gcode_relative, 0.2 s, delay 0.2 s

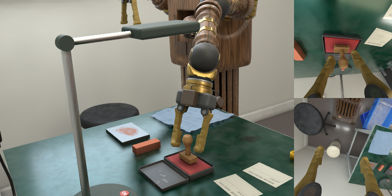R 430 34 1062, 0 0 -100, 0 100 0, 100. L 602 638 822, 41 19 -89, -42 91 0, 46. Camera 1014 1223 1169, -45 -84 -31, -87 49 -7

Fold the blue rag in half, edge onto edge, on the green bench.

T2 G91 G1 X-1.7 Y-0.9 Z5.2
